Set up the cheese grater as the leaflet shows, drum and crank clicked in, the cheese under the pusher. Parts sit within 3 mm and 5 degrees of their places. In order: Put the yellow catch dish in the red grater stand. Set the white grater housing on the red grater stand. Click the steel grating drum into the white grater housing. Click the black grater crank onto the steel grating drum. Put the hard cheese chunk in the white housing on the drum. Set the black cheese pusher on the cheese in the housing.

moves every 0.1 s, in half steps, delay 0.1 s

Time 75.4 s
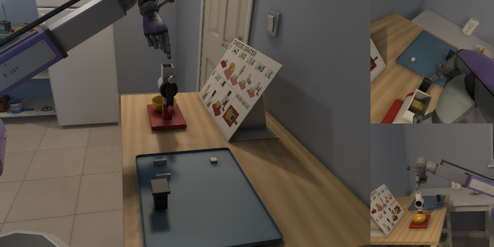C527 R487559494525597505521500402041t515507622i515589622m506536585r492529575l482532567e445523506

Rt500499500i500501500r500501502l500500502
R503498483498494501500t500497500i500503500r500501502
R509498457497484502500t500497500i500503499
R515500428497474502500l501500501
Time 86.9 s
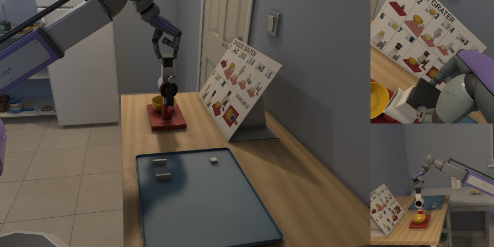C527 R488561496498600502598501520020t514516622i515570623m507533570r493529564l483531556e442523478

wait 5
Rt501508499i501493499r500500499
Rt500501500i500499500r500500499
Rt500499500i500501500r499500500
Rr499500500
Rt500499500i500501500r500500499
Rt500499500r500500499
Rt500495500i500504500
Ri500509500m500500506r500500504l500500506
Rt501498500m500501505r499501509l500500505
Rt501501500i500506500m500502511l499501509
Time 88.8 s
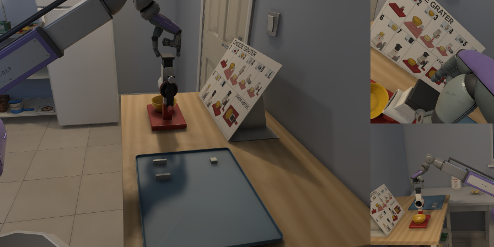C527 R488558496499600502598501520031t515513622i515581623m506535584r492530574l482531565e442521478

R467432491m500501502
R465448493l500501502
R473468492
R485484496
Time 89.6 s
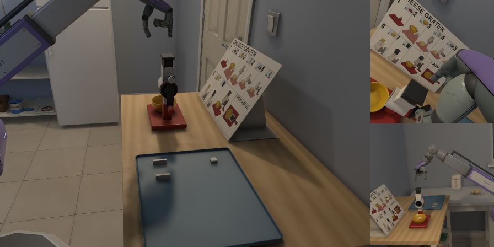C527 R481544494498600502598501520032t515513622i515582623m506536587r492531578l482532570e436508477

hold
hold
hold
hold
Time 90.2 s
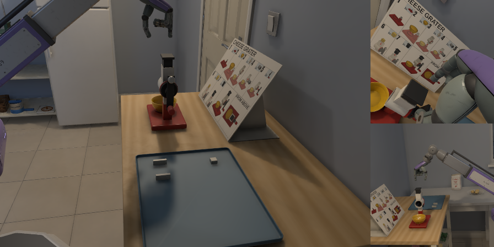C527 R481544494498600502598501520032t515513622i515582623m506536587r492531578l482532570e436508477

done
